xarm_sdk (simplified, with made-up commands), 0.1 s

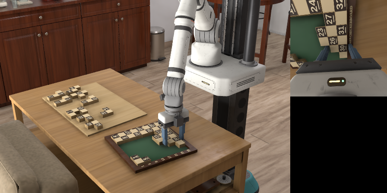R 520 292 26, 0 0 -100, -99 14 0, 64. Base. Camera 1389 1277 835, -54 -72 -43, -80 60 -2
arm.set_servo_cartesian([520.2, 291.8, 26.4, 179.7, 0.0, -98.1])
arm.set_gripper_position(497)
base.move(0.0, 0.0, 0.0)

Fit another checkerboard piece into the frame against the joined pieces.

arm.set_servo_cartesian([520.2, 291.8, 27.2, 179.7, 0.0, -98.1])
arm.set_gripper_position(537)
base.move(0.2, 0.0, 0.0)
